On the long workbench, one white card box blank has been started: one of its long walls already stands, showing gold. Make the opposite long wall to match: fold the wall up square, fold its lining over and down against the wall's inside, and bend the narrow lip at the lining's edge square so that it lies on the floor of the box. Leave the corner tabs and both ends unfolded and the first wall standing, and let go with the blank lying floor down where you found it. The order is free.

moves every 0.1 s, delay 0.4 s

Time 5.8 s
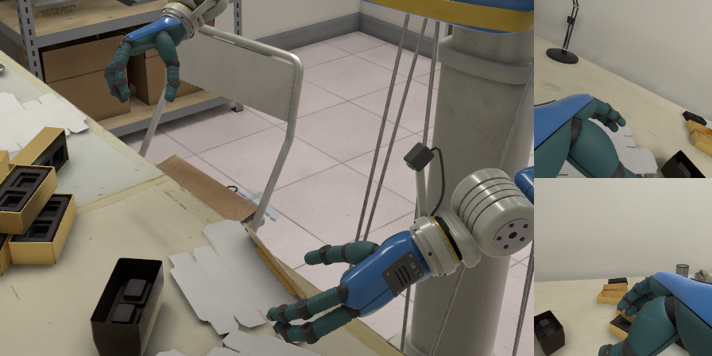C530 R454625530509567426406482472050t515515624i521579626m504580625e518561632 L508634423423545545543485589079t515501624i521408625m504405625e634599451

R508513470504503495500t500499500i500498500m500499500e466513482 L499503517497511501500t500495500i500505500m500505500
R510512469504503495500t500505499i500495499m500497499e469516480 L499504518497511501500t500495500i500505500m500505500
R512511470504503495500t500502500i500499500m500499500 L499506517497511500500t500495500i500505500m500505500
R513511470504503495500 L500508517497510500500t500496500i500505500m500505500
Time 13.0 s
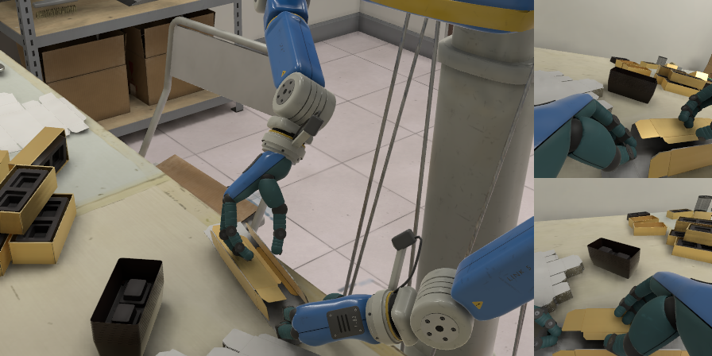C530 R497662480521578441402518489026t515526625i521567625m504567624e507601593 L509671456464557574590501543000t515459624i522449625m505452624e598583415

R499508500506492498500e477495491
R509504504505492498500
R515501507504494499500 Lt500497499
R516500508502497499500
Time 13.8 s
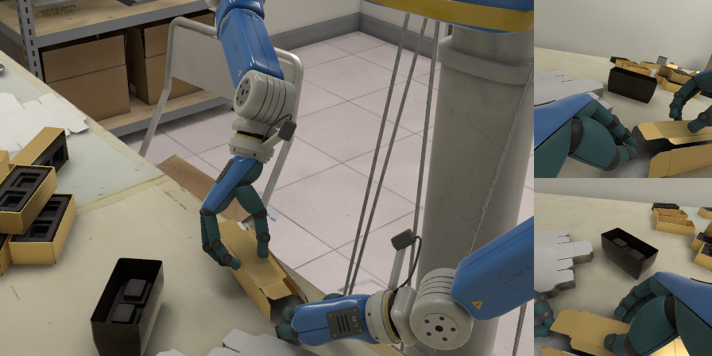C530 R493663479536584459408525471026t515526625i521567625m504568625e487598587 L509671456464557574590501543000t515459624i522449625m505452624e598583415

R501499501499499504500t500506500i500496500
R496497499499497509500i500496500
R494494497498496514500t500504500i500496500m499500500
R494493497497495517500t500504499m500498500e504502500
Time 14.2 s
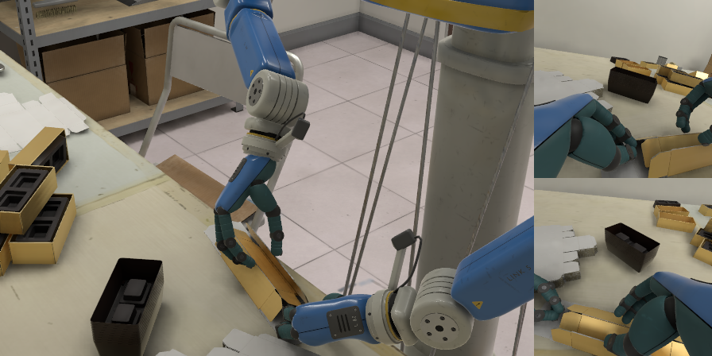C530 R498664481536584459408526471026t515526625i521567625m504568625e490599589 L509671456464557574590501543000t515459624i522449625m505452624e598583415

R496494497497495518500t501514495i500492497m500494498
R496495498497495518500t500501500i500498500m500495500
R498498499497495518500t500497501i500501501m500498500
R499501500497495518500t500502500i500498500m500499500
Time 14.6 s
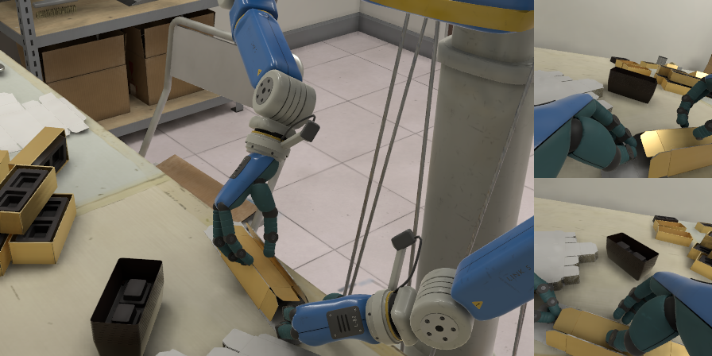C530 R496663481526587458406512467018t515532625i521563625m504567625e492599589 L509671456464557574590501543000t515459624i522449625m505452624e598583415

R500501500498496513500t500496501i500501500m500498500
hold
hold
R497505503
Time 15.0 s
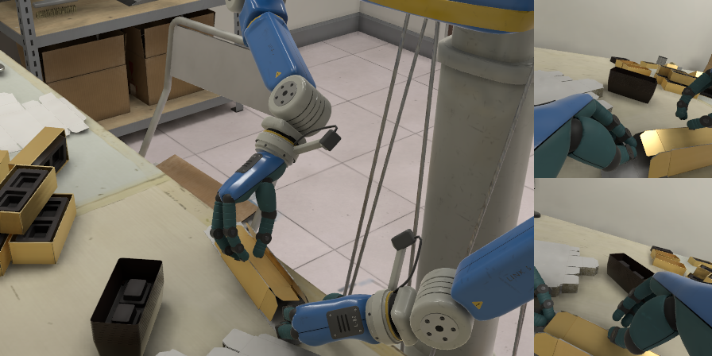C530 R494662480507590456409487460012t515535624i521561625m504563625e495600590 L509671456464557574590501543000t515459624i522449625m505452624e598583415

R495510506
R496511505
R497508502t499500500e498500498
R497507500e498501496
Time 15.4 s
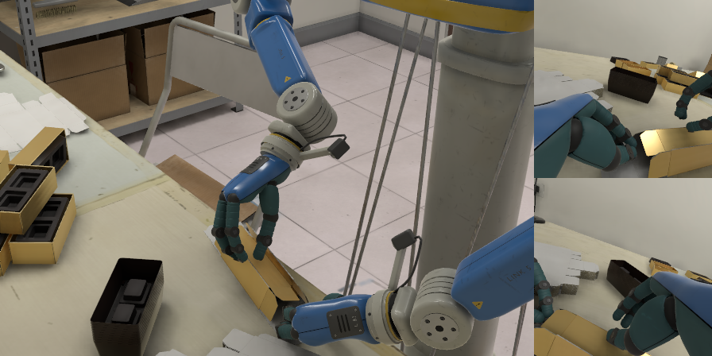C530 R493663480501589455412479458013t515533624i521561625m504561625e497601590 L509671456464557574590501543000t515459624i522449625m505452624e598583415

R497506500i500497500m500495500e498501496
R498503499
R498501499i500497500m500495500
R497500499i500496500m500495500
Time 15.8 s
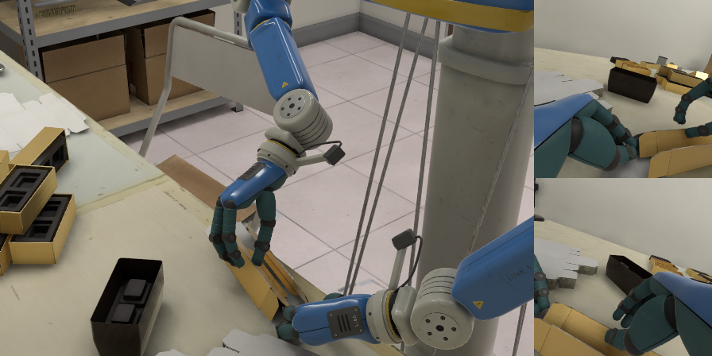C530 R492666481501589455412479458014t517532625i521561625m504561625e497600591 L509671456464557574590501543000t515459624i522449625m505452624e598583415

R497500499m501500500
R496500498i500496500m500501500
R496500498t499502500i500501500m500499500
Rt500508498i500497499m500496499
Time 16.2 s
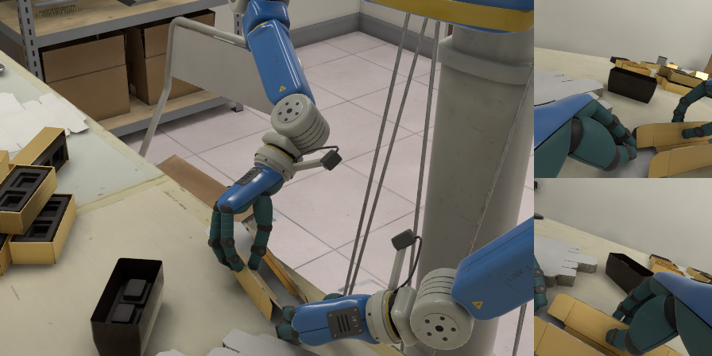C530 R491668481501589455412479458010t516532624i521558625m504557625e496601590 L509671456464557574590501543000t515459624i522449625m505452624e598583415

hold
R500499500i500495498
Rt500507498i499494498m500497499
Rt500508498i499494498m500496499
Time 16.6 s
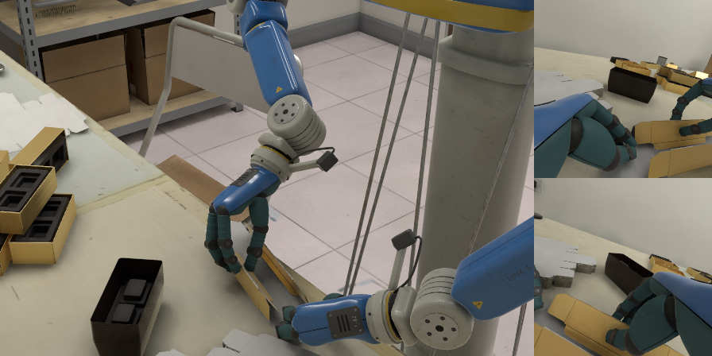C530 R490668480501589455412480458008t516533625i521556625m504556626e496601589 L509671456464557574590501543000t515459624i522449625m505452624e598583415

Rt500509498i499494498
Rt500510497i500493498m500496498
Rt500511497i500492498m500496498
hold
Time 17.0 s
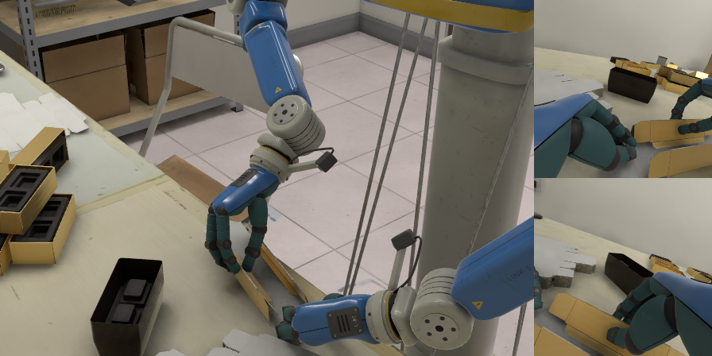C530 R490668480501589455412479458005t516535624i521555625m504554625e496601589 L509671456464557574590501543000t515459624i522449625m505452624e598583415

hold
Ri499493497m500495498
hold
hold
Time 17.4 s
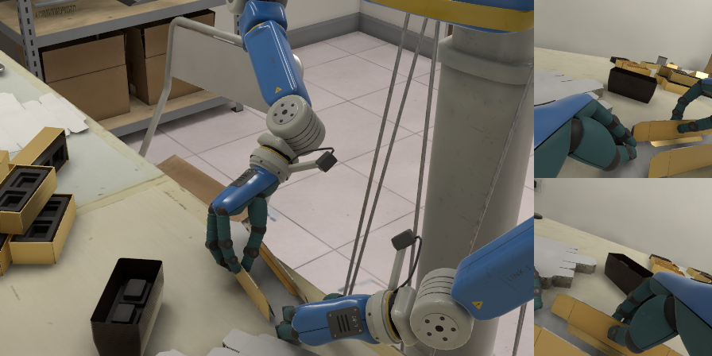C530 R489668480501589455412479458000t516538624i521553625m504552625e496601589 L509671456464557574590501543000t515459624i522449625m505452624e598583415

Rt501509497m501497499
Rt501508497i500495498
R503499502t500506498i500496499
R506500503t500505498i500497499m500498499
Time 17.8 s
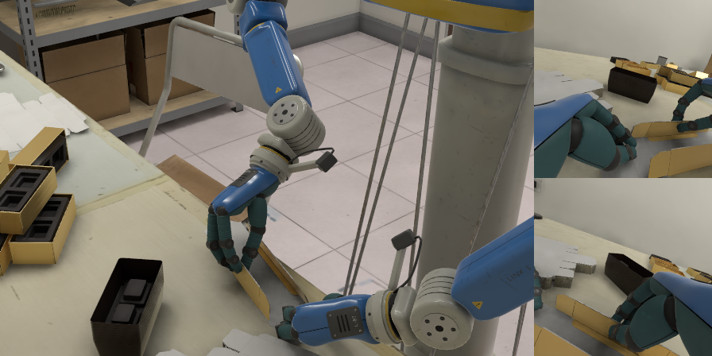C530 R490668480501589455412479458000t516539624i521551624m504550624e496601589 L509671456464557574590501543000t515459624i522449625m505452624e598583415

R508501504t500504499
R508502504i500498499
R507502503
R505502503i500499500
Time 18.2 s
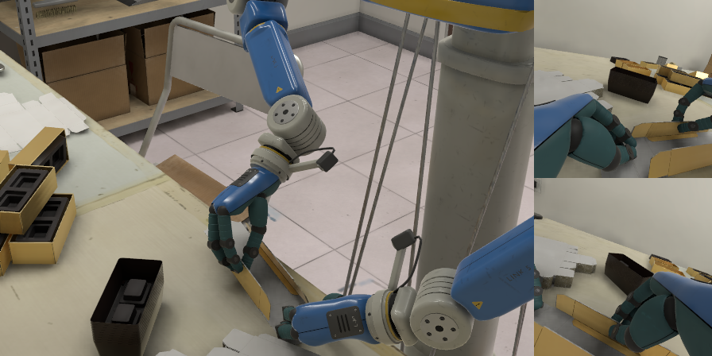C530 R490668480501589455412479458000t516539624i521551625m505551625e496601589 L509671456464557574590501543000t515459624i522449625m505452624e598583415

hold
Ri499498499
Rt501506498
hold
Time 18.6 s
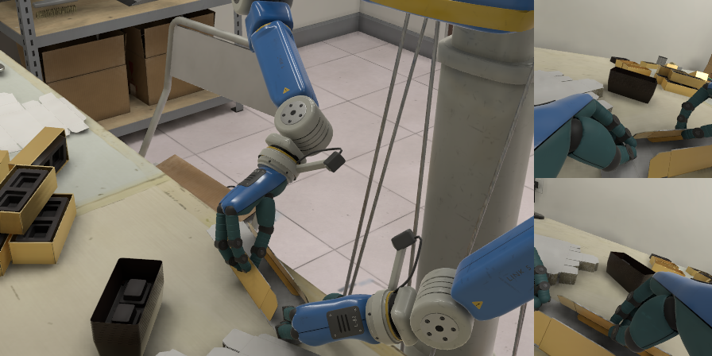C530 R493669481500589455412479458000t515538624i521551624m504552625e498601590 L509671456464557574590501543000t515459624i522449625m505452624e598583415

R501501501
Rt501503499m500498499
R501500501t500501500i500499500m500499500
R500499500t500498500i500502500m500502500
R499498500t500496500i500504500m500504500
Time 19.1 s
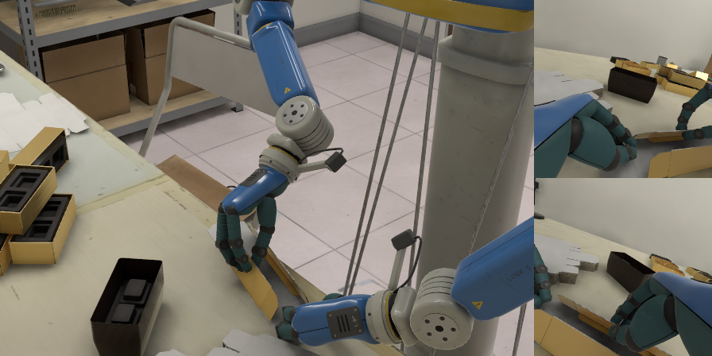C530 R493669482500589455412479458000t515538624i521551624m504552625e498601590 L509671456464557574590501543000t515459624i522449625m505452624e598583415

R498498500t500494500i500508500m500509500
R498497500i500509501m500509500
R499495500t500497500i500506501m500506500 L502500501
R500490500m500502500 L503495501
R501485500 L504486501
R501480500m500499500e495497504 L503474499
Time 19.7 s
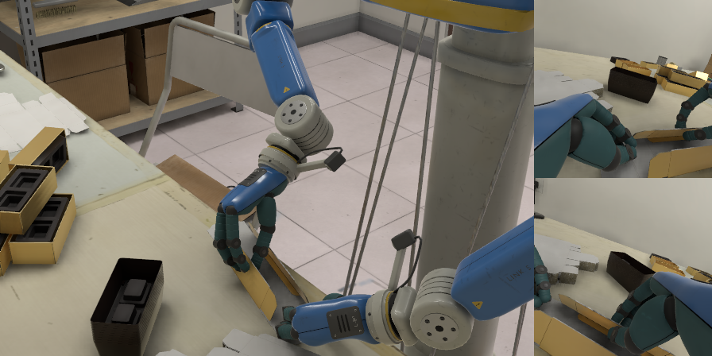C530 R493669482501589455412479458006t515535624i521555624m504557625e498601590 L509671456464557574590501543000t515459624i522449625m505452624e598583415

R500478504499501499500t500490500i500510500m500509500e494494507 L503467496i499502499m500499500
R497479510496503497500t500487500i500514500m500513500e495490514 L502465491t500504501i500495501m499493501
R493481517492505494500 L502464487t500513501i500489501m499482503
R490480523489506492500 L503460484t500517501i501482500m500481501
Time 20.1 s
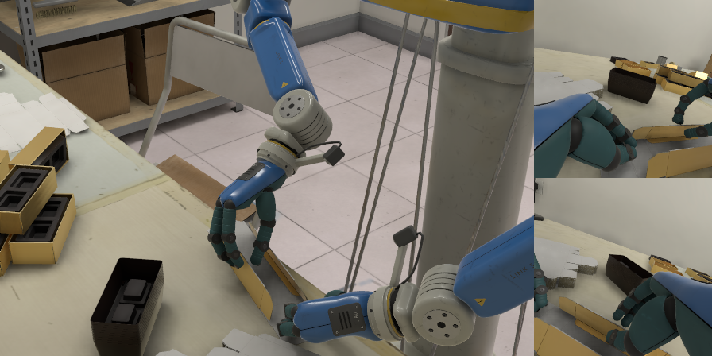C530 R492665481501589455412479458015t515532624i521561625m504562625e497600591 L509669456464557574590500543000t515459624i522449625m505451625e600582414

R489478526487506491500 L503458484t500514500i500485499m500487499
R489476527487507490500 L502465487m500494498
R488476527487507490500e502473531 L501476492i499496500
R487475528487507490500 L501488496
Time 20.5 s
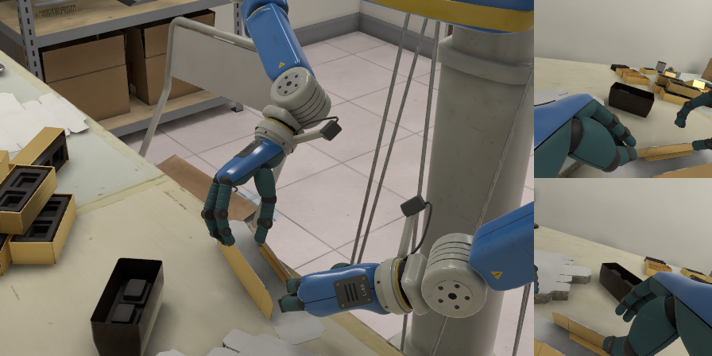C530 R491657484503587450409481462037t515521624i521573625m504573625e496597596 L510656452464558574590500543003t515463624i521445626m504444626e606574409

R487477526488506491500
R490481521490505493500
R494486515493504495500
R497493508
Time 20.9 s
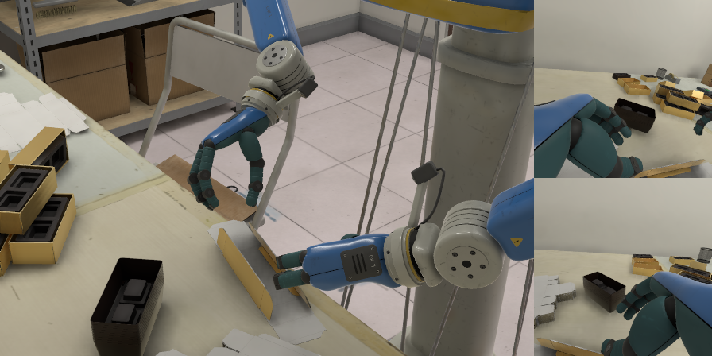C530 R486647494509576435404489474041t515519624i521575625m504575625e497587610 L511642447464558574590500543030t515476624i521431625m504431625e610563404

hold
hold
hold
hold
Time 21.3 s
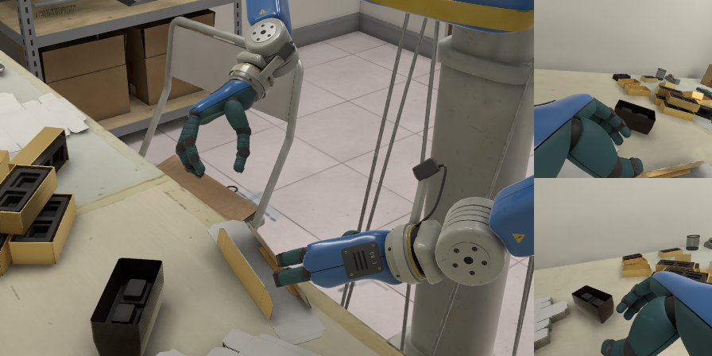C530 R482640503512565425402496482041t515519624i521575625m504575625e500577619 L511642446464557574590500543031t515476624i521430625m504430625e610562403

L501498501
hold
hold
hold
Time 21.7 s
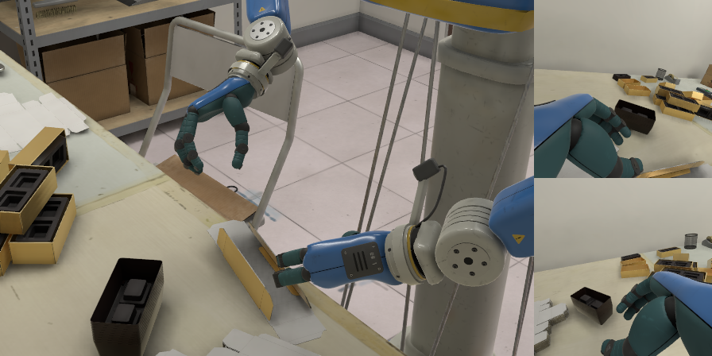C530 R482639503511565424402497482041t515519624i521575625m504575625e500577619 L511642446464557574590500543031t515476624i521430625m504430625e610562403

hold
hold
hold
hold
